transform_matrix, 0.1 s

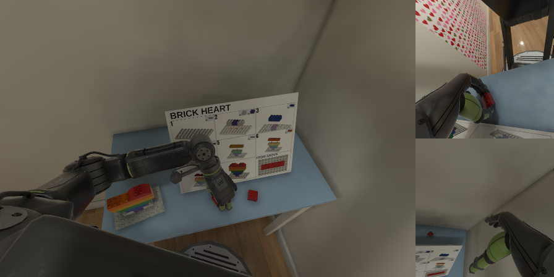R 585 -110 549, -1 0 -100, 100 0 -1, 96, tips 15 -12 123, 21 106 124, 4 106 125, -13 107 122, -28 104 102. L 307 41 20, 9 4 -100, 61 79 8, 28, tips 15 -25 124, 24 -68 126, 6 -67 126, -10 -40 64, -21 -39 58. Base. Camera 95 19 651, 58 15 -80, 25 -97 0
right matrix: 0.000 1.000 -0.006 0.585 1.000 0.000 -0.002 -0.110 -0.002 -0.006 -1.000 0.549; gripper: 0.096; thumb: 0.015 -0.012 0.123; index: 0.021 0.106 0.124; middle: 0.004 0.106 0.125; ring: -0.013 0.107 0.122; little: -0.028 0.104 0.102
left matrix: -0.785 0.613 0.090 0.307 0.618 0.785 0.037 0.041 -0.048 0.085 -0.995 0.020; gripper: 0.028; thumb: 0.015 -0.025 0.124; index: 0.024 -0.068 0.126; middle: 0.006 -0.067 0.126; ring: -0.010 -0.040 0.064; little: -0.021 -0.039 0.058
base: 0.000 0.000 0.000

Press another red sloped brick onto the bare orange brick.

right matrix: 0.000 1.000 -0.006 0.585 1.000 0.000 -0.003 -0.110 -0.003 -0.006 -1.000 0.549
left matrix: -0.781 0.617 0.096 0.307 0.622 0.782 0.037 0.041 -0.052 0.088 -0.995 0.060; gripper: 0.013; thumb: 0.016 -0.038 0.122; index: 0.023 -0.061 0.124; middle: 0.006 -0.061 0.123; ring: -0.010 -0.040 0.061; little: -0.021 -0.039 0.057
